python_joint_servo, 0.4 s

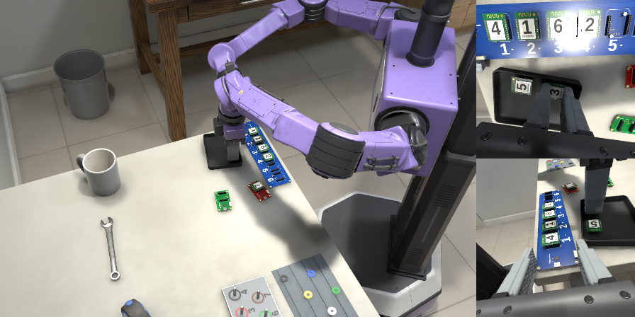R joints 92 17 78 72 140 81 -115, 461 106 18, -53 75 -40, 82 58 0, 59. L joints 143 46 40 111 -34 -87 93, 468 233 25, 0 0 -100, -39 92 0, 19. Torso joints 543. Camera 241 1136 1033, 15 -65 -74, -97 -24 1
right.servo_j([1.597, 0.289, 1.363, 1.251, 2.449, 1.412, -2.009])
right.gripper.move(0.059)
left.servo_j([2.493, 0.801, 0.691, 1.932, -0.599, -1.519, 1.623])
left.gripper.move(0.019)
torso.move(0.543)

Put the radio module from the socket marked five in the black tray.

right.servo_j([1.596, 0.289, 1.364, 1.250, 2.450, 1.413, -2.010])
right.gripper.move(0.049)
left.servo_j([2.491, 0.801, 0.691, 1.932, -0.601, -1.518, 1.621])
left.gripper.move(0.034)
